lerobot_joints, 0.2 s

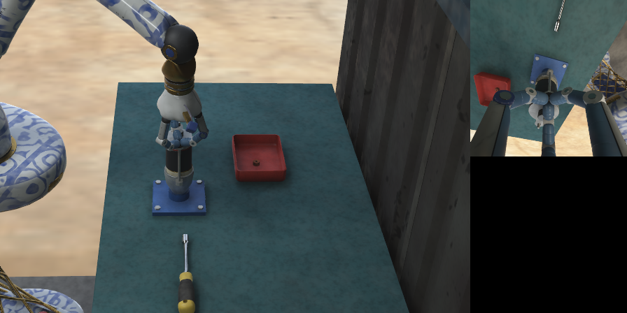R joints -30 25 -28 96 20 64 164, 511 93 181, -4 10 -99, -98 -18 2, 4, tips 0 -10 132, 9 6 132, -9 5 133. Torso joints 524. Base. Camera 1089 -1169 1113, -28 77 -57, 93 36 4
{"j1.pos": -29.7, "j2.pos": 25.5, "j3.pos": -27.9, "j4.pos": 96.4, "j5.pos": 19.5, "j6.pos": 64.0, "j7.pos": 164.3, "grip.pos": 3, "thumb_x.pos": 0.0, "thumb_y.pos": -9.6, "thumb_z.pos": 132.3, "index_x.pos": 8.8, "index_y.pos": 5.6, "index_z.pos": 132.3, "middle_x.pos": -9.4, "middle_y.pos": 5.2, "middle_z.pos": 132.6, "t1.pos": 524.0, "forward.pos": 0.0, "left.pos": 0.0, "turn_left.pos": 0.0}

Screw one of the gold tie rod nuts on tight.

{"j1.pos": -27.2, "j2.pos": 25.1, "j3.pos": -24.3, "j4.pos": 96.0, "j5.pos": 17.6, "j6.pos": 64.0, "j7.pos": 148.7, "grip.pos": 5, "thumb_x.pos": 0.0, "thumb_y.pos": -10.4, "thumb_z.pos": 132.2, "index_x.pos": 10.4, "index_y.pos": 6.6, "index_z.pos": 132.3, "middle_x.pos": -10.8, "middle_y.pos": 6.3, "middle_z.pos": 132.6, "t1.pos": 523.9, "forward.pos": 0.0, "left.pos": 0.1, "turn_left.pos": 0.0}
